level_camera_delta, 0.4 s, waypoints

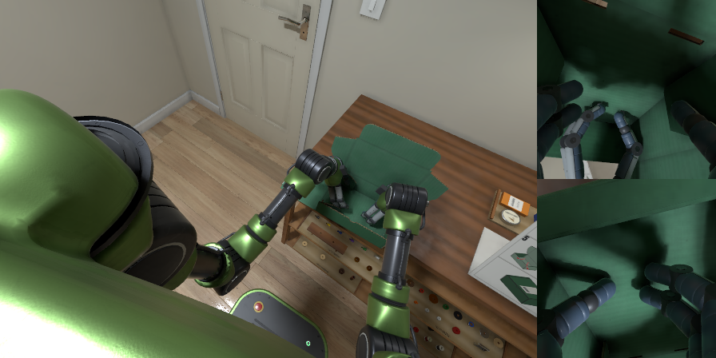R 345 732 343, -15 98 9, -67 -4 -74, 22, tips 0 -18 143, 12 24 144, -12 18 146. L 257 699 397, 51 84 -18, 33 0 94, 79, tips 0 49 146, 12 -46 147, -12 -48 147. Base. Head 33 57. Camera 1550, 0 84 54, 100 0 0

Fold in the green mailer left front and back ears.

R498515498499500501501t500499501i500497502m500500500 L501501501500500500485t500490499i500506500m500507500 B500500500
